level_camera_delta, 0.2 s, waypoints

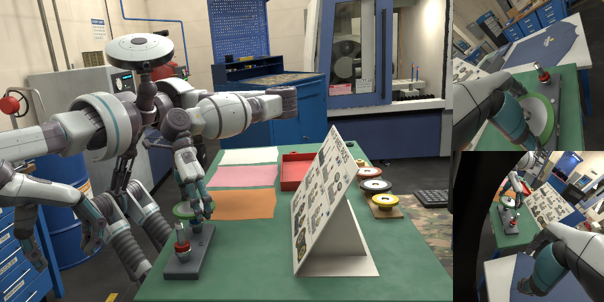R -328 319 581, 0 100 -1, 80 1 60, 58, tips 21 18 154, 30 97 155, 6 97 155. L -146 437 978, 0 100 0, -46 0 89, 117, tips 22 14 152, 29 -125 155, 6 -122 155. Base. Camera 546, -3 28 96, 99 11 0

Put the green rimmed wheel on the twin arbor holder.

R500500500500500500501t500500500i500500500m500500500 L500505500500500500485t499472505i498514503m501514500 B500500500
